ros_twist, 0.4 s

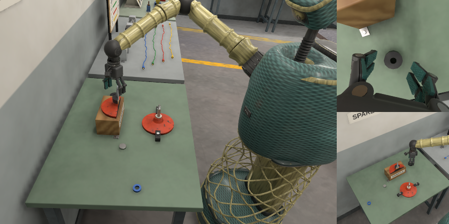R 795 -354 59, 1 0 -100, 72 -69 0, 86. Base. Camera 788 780 790, -21 -76 -61, -98 19 9

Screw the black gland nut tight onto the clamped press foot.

twist: {linear: {x: 0.001, y: 0.002, z: -0.061}, angular: {x: 0.00, y: 0.00, z: -0.02}}
gripper: {position: 0.074}
cmd_vel: {linear: {x: 0.000, y: 0.000}, angular: {z: 0.000}}
